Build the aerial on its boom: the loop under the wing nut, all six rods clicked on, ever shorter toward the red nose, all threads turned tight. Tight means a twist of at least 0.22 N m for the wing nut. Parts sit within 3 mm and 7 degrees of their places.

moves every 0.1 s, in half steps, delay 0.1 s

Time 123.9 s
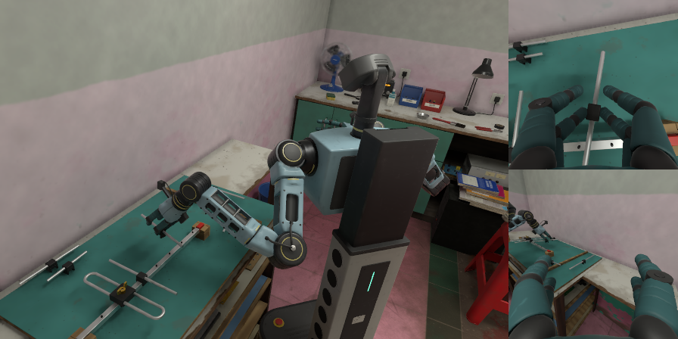C528 R580629589401507486485489598112t519434631i519566631m481566631r481434631e689657553 L437670468445581521549511586026t519521631i519479631m481485630r481516631e534658437

L511500385497458499500e533496501
L509504415498468501500
L505510443500478500500
L503512467500486500500
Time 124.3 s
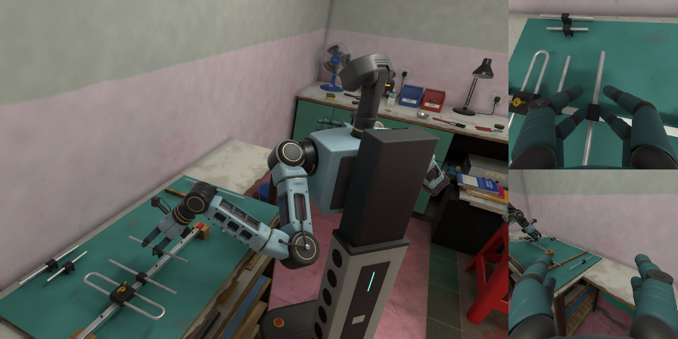C528 R580629589401507486485489598112t519434631i519566631m481566631r481434631e689657553 L439669446441581506526512596026t519521631i519479631m481485630r481516631e540657437

L502514487
L501512497
hold
L500504500
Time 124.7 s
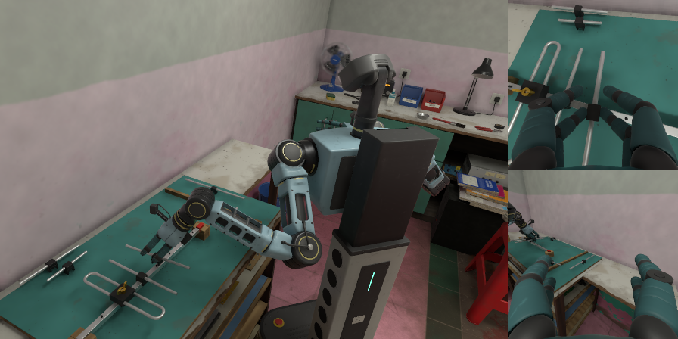C528 R580629589401507486485489598112t519434631i519566631m481566631r481434631e689657553 L440672442441581503520512597026t519521631i519479631m481485630r481516631e542658438

hold
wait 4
L500500500
L498502501
hold
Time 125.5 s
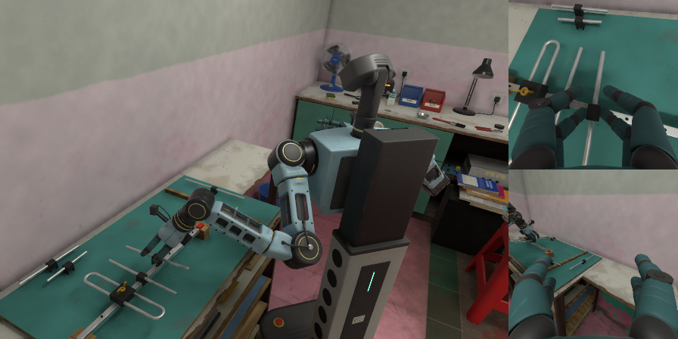C528 R580629589401507486485489598112t519434631i519566631m481566631r481434631e689657553 L440672442441581503520512597026t519521631i519479631m481485630r481516631e542658438

hold
hold
L500502500502506499500
L499504498506510499500
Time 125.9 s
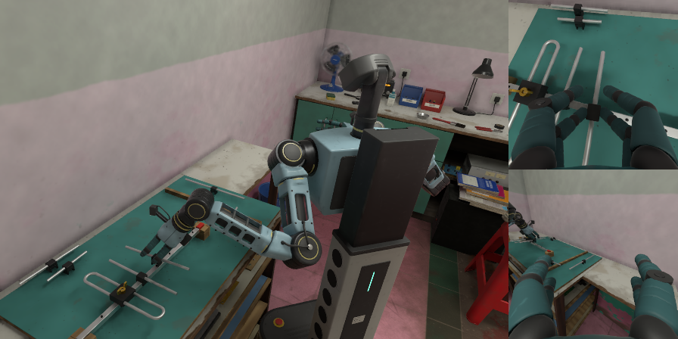C528 R580629589401507486485489598112t519434631i519566631m481566631r481434631e689657553 L439673442441581503520512597026t519521631i519479631m481485630r481516631e542658438

L498510497507514500500
L498514497507514500500
L499518498504510500500
L500518500
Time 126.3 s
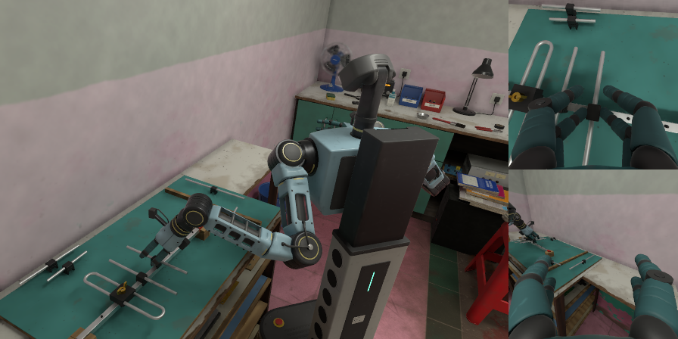C528 R580629589401507486485489598112t519434631i519566631m481566631r481434631e689657553 L439674442442581510528508596026t519521631i519479631m481485630r481516631e542658438

L500514500
L500508500
hold
L500502500
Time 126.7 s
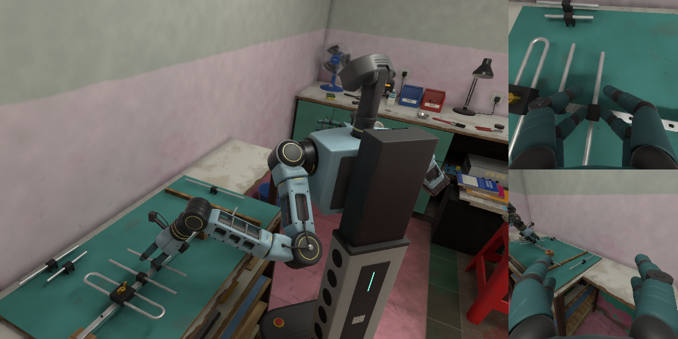C528 R580629589401507486485489598112t519434631i519566631m481566631r481434631e689657553 L439677442442581512529507595026t519521631i519479631m481485630r481516631e542658438

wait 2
Lm500508497r500491497
Lm500501500r500501500
Lt500502500i500498500m500498500r500502500
Lm500497500r500503500
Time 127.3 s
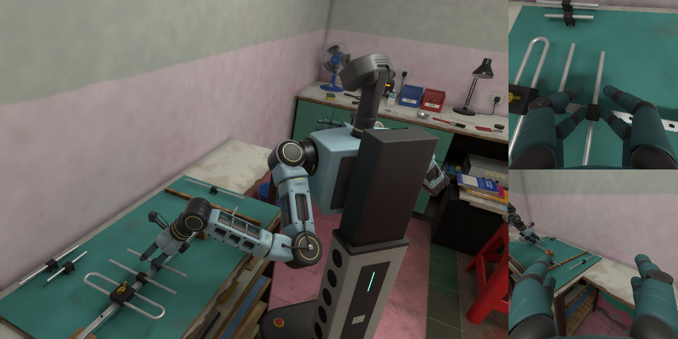C528 R580629589401507486485489598112t519434631i519566631m481566631r481434631e689657553 L439677442442581511529507595026t519521631i519479631m481484631r481517631e542658438

Li500498500
hold
Lm500496500r500504500
Lm500496500r500504500
L500488500504510495500m500496500
L499466498510526489500e461492486
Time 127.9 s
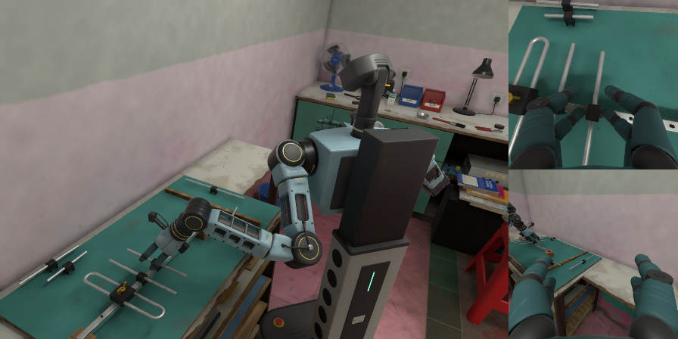C528 R580629589401507486485489598112t519434631i519566631m481566631r481434631e689657553 L439677442442581512529507595030t519523631i519477631m481479631r481522631e542658438

L505458511512532488500t500501500e454496491
L513470532507524493500e475506501
L518492541e501510509
L513512529
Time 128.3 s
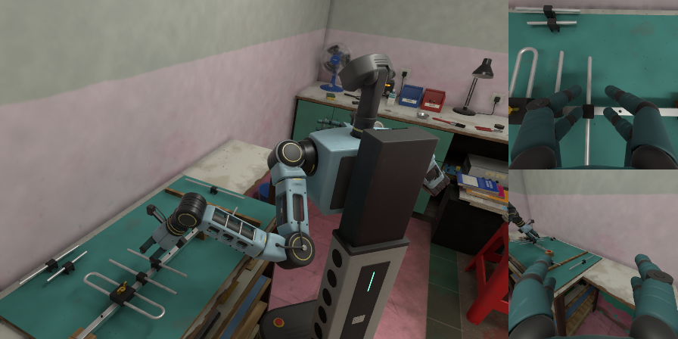C528 R580629589401507486485489598112t519434631i519566631m481566631r481434631e689657553 L440672445450583524544500590031t519524631i519477631m481477631r481523631e537658437

L507522512
L501528502
L499524498
L499524498m500499501
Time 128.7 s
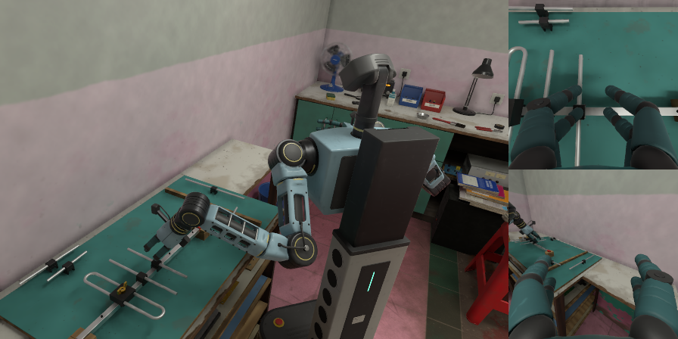C528 R581629589401507486485489598112t519434631i519566631m481566631r481434631e689657553 L442674448449583524544501590031t519524631i519477631m481477630r481523631e539659438

L499510498m500499502
L499490498
L492480486m500499503
L484480466
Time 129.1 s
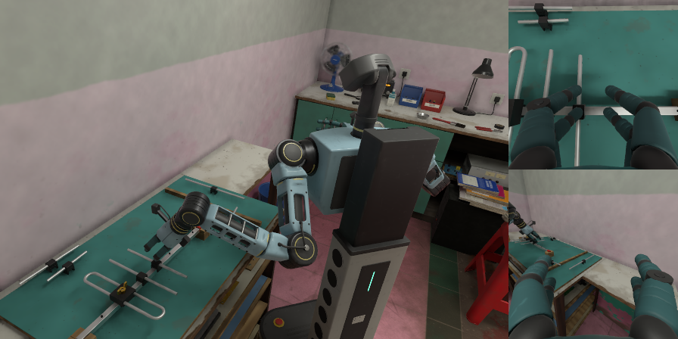C528 R580629589401507486485489598112t519434631i519566631m481566631r481434631e689657553 L442673448450583524545501590031t519524631i519477631m481476631r481523631e539659438

L482494459m500500501
L489514471m500501499
L495528489
L499534498e506516513
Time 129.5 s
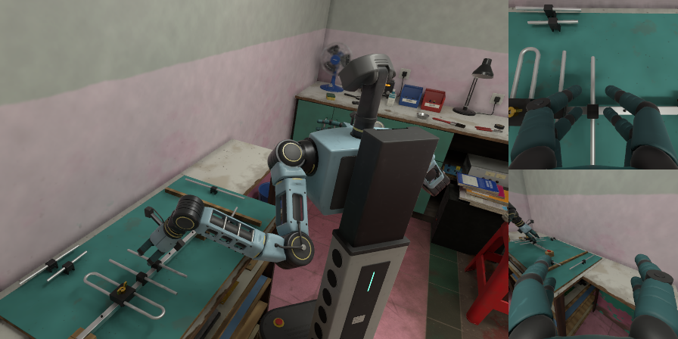C528 R580629589401507486485489598112t519434631i519566631m481566631r481434631e689657553 L439673442450583525544500590031t519524631i519477631m481476632r481523631e536657436

L501526502
L501516502
hold
hold
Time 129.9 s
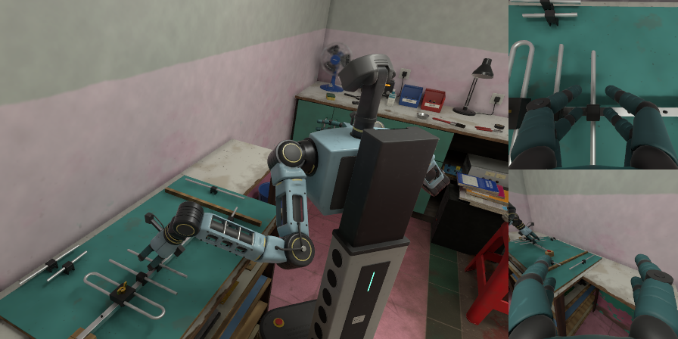C528 R580629589401507486485489598112t519434631i519566631m481566631r481434631e689657553 L439677442450583525544500590031t519524631i519477631m481477631r481523631e537659438

hold
Lm500508500r500492500
Lm500514497r500485497
Lm500514497
Lm500514496r500485496
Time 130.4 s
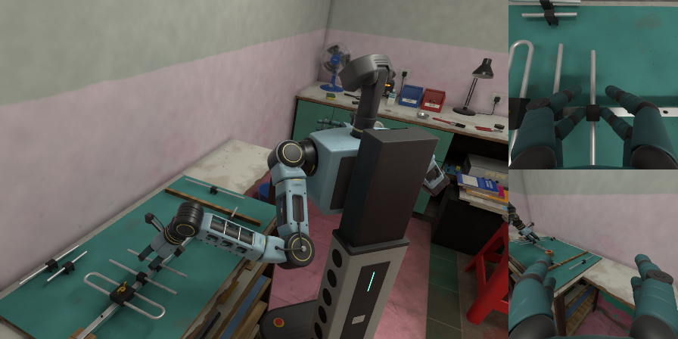C528 R580629589401507486485489598112t519434631i519566631m481566631r481434631e689657553 L439677443450583525544500590031t519524631i519477631m481483631r481516631e537659438

Lm500516494r500484493
Lr500484493
Lm500516493
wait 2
L500494500
L500492500
L500492500
L502494499
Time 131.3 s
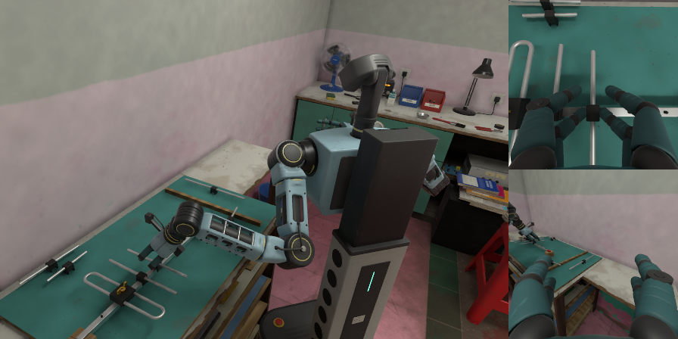C528 R580629589401507486485489598112t519434631i519566631m481566631r481434631e689657553 L439677443450583525544500590031t519524631i519477631m481484631r481515631e537659438

hold
hold
hold
L500500500m500508497r500492497
L500504500m500499500r500499500
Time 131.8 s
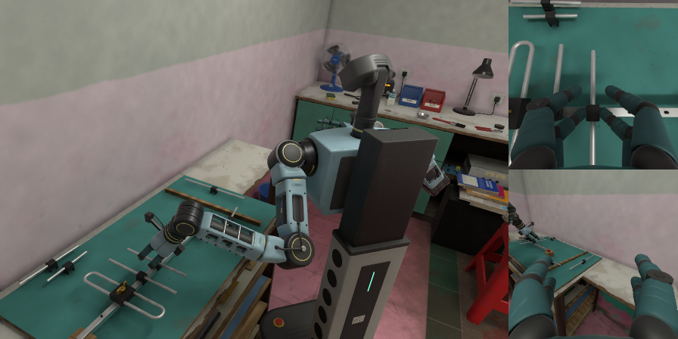C528 R580629589401507486485489598112t519434631i519566631m481566631r481434631e689657553 L439676442450583525544500590031t519524631i519477631m481484631r481515631e537659438

Lt500502500i500498500m500498500r500502500
L502504499t500503500i500497500m500497500r500503500
L503496501t500501500i500498500
L500488504
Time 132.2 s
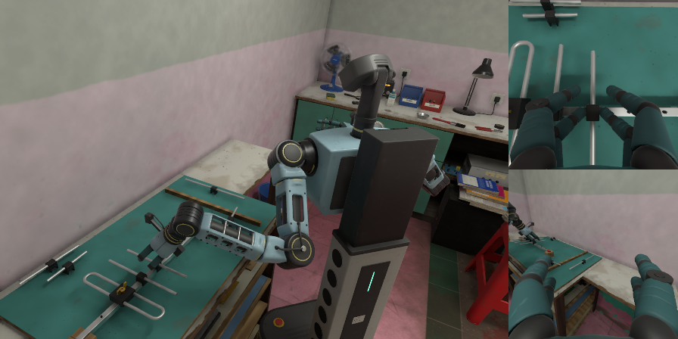C528 R580629589401507486485489598112t519434631i519566631m481566631r481434631e689657553 L439677442450583525544500590035t519526631i519475631m481481631r481518631e537659438

L500472523500496500500m500494500r500507500
L498460550500492500500
L498456593500486500500m500495500e480508505
L498464630500480500500e468516513
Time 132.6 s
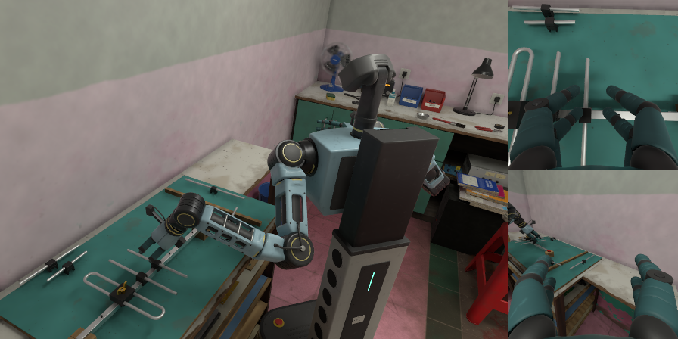C528 R580629589401507486485489598112t519434631i519566631m481566631r481434631e689657553 L439672448449583523541500591035t519525631i519474631m481476631r481523631e536658437

L498472656502476499500e452520518
L496480669502474499500r500501500e430518520
L494484673502474499500e406514523
L494486673501474502500e382502526
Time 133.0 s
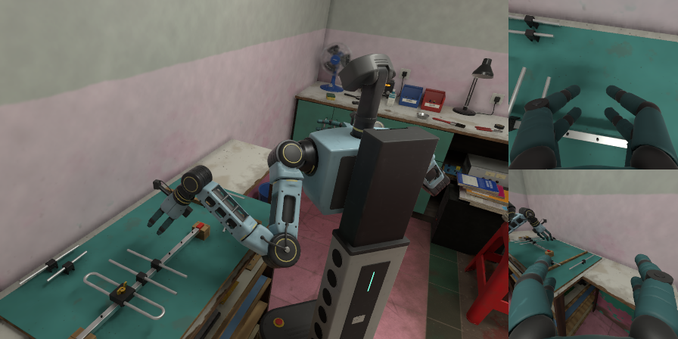C528 R580629589401507486486489598112t519434631i519566631m481566631r481434631e689657553 L438668475447583515528500596035t519525631i519474631m481474631r481525631e528661440

L495484672501472502500e357468515
L500486672503472501500e336436519
L503488672502474499500e317402535
L504490674502474499500e314386568
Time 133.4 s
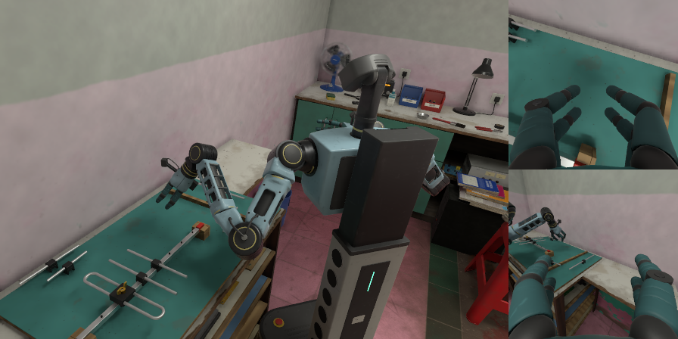C528 R580629589401507486486489598112t519434631i519566631m481566631r481434631e689657553 L437665505444583506511500599035t519525631i519474631m481474631r481525631e504657443

L504490674502474499500e325374608
L503488672502474499500e347354636
L500486660502476499500e380318649
L496484643502476499500e423278658
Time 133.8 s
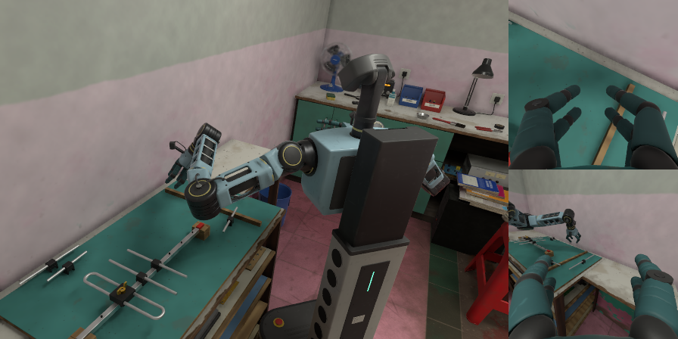C528 R580629589401507486486489598112t519434631i519566631m481566631r481434631e689657553 L437664536444583497495501600035t519525631i519474631m481474631r481525631e473636459

L497484624503478501500
L497484610504480500500
L502488588505486497500
L504492563505492497500
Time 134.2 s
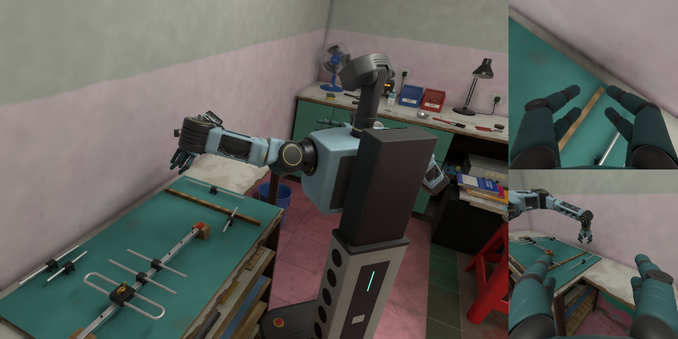C528 R580629589401507486486489598112t519434631i519566631m481566631r481434631e689657553 L435662557444582488482502598035t519525631i519474631m481474631r481525631e463599487

L503496536
hold
hold
L502498499502500499500
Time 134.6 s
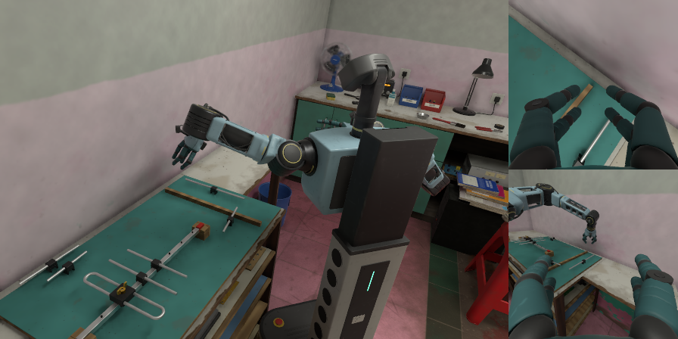C528 R580629589401507486485489598112t519434631i519566631m481566631r481434631e689657553 L436661564445583488479500598035t519525631i519474631m481474631r481525631e465593497

hold
hold
B496505507
B487516522
L499500494 B477527538
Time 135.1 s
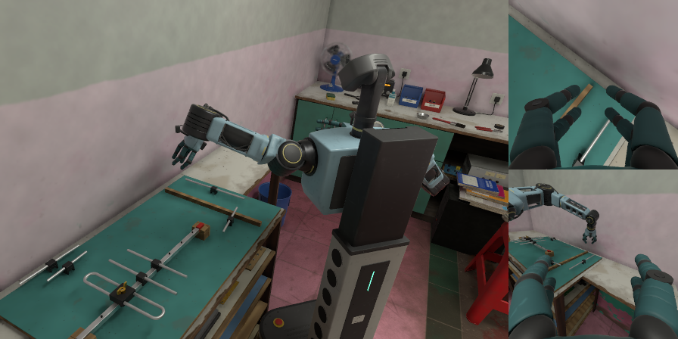C528 R580630589401507486485489598112t519434631i519566631m481566631r481434631e688657553 L435661563445583488478500598035t519525631i519474631m481474631r481525631e465593495

B469535550
B465540556
B465540556
B470535549
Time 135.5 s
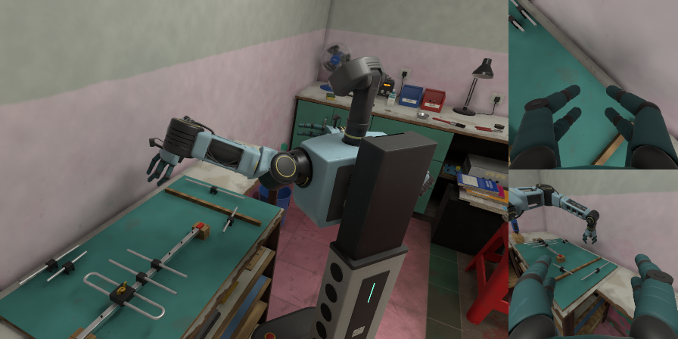C528 R557629569404507472471488595112t519434631i519566631m481566631r481434631e670657549 L417662523448583481465500594035t519525631i519474631m481474631r481525631e457594461

B478525537
B488514520
B495508511
B494515519
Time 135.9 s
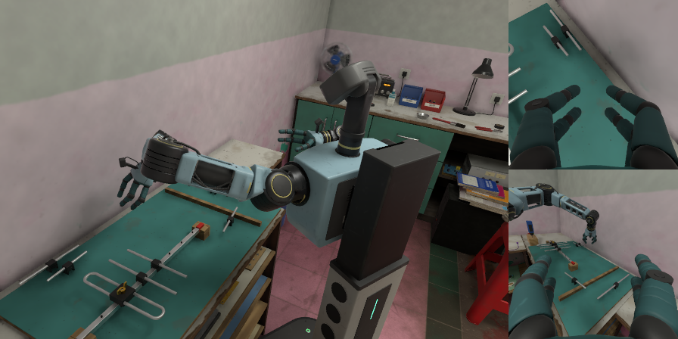C528 R540629551408508462461488591112t519434631i519566631m481566631r481434631e655657545 L407662489450583475455499589035t519525631i519474631m481474631r481525631e453593434

B487529535
B480541549
B477548557
B477548558
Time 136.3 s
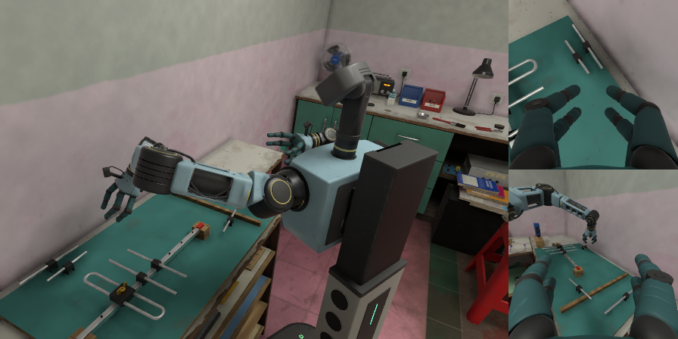C528 R527630539412507453452489587112t519434631i519566631m481566631r481434631e641657541 L400661465453583470447500585035t519525631i519474631m481474631r481525631e450594411

B480543552
B485532539
B491518522
hold
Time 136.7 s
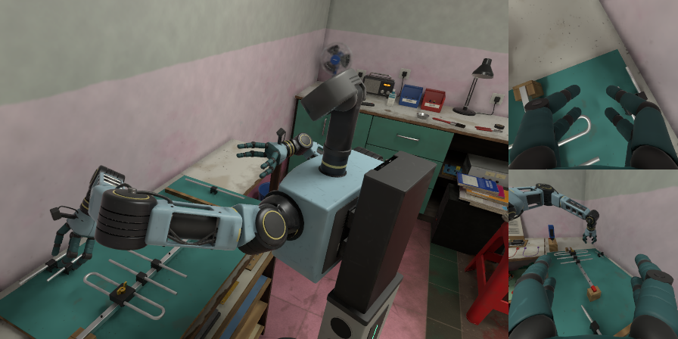C528 R504629510420508440440488579112t519434631i519566631m481566631r481434631e618657532 L390662418458583464434500576035t519525631i519474631m481474631r481525631e449593375

hold
hold
hold
hold
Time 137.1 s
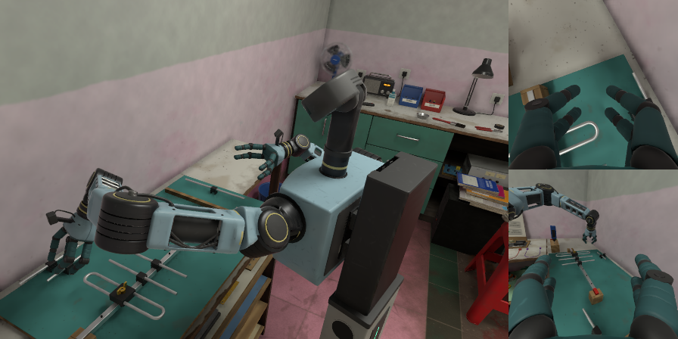C528 R504630510421507439439489578112t519434631i519566631m481566631r481434631e616657531 L391661416458583463434500575035t519525631i519474631m481474631r481525631e450593372

hold
hold
hold
hold
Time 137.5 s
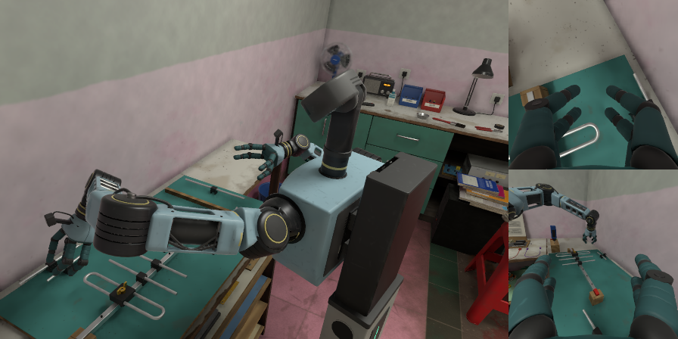C528 R504629509421507439439489578112t519434631i519566631m481566631r481434631e616657532 L391661415458583463433500575035t519525631i519474631m481474631r481525631e450593372

hold
hold
Le497510499
Le495528491
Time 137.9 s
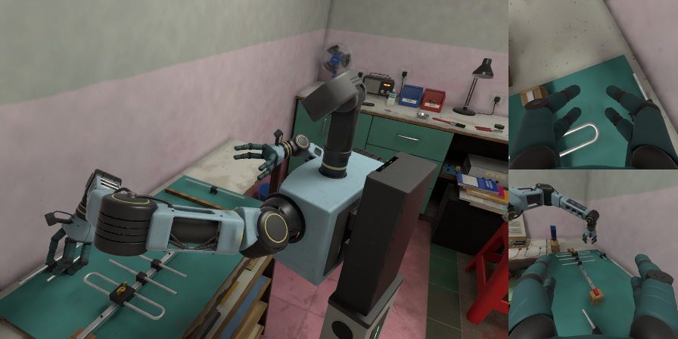C528 R504629509421507439439489578112t519434631i519566631m481566631r481434631e616657532 L391661416458583463434500575035t519525631i519474631m481474631r481525631e450593372

Le493544488
L502500499e493548488
Le495544489
Le496540490
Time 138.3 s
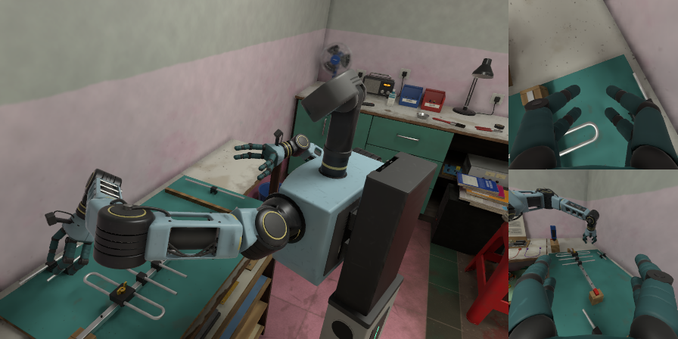C528 R504629509421507439439489578112t519434631i519566631m481566631r481434631e616657532 L391661416458583463433500575035t519525631i519474631m481474631r481525631e449599370

hold
hold
L502498499
hold
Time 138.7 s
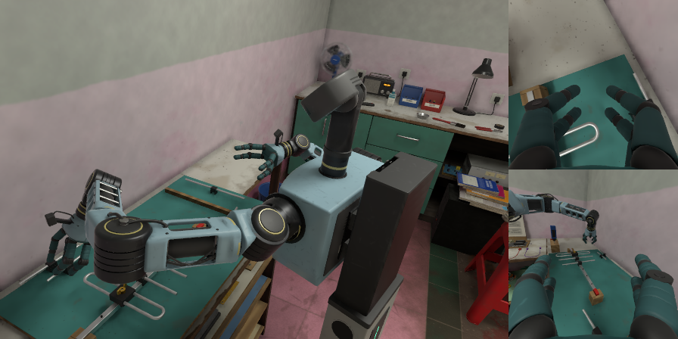C528 R504629509421507439439489578112t519434631i519566631m481566631r481434631e616657532 L391661416458583463433500575035t519525631i519474631m481474631r481525631e448604369

hold
L502490499t500499500i500501500m500501500r500499500
L502482499t500493498i500513497m500512497r500488497
L502470499t500496500i500504500m500504500r500496500e503484501
L502464499t500490497i500516495m500516495r500484495e502480503
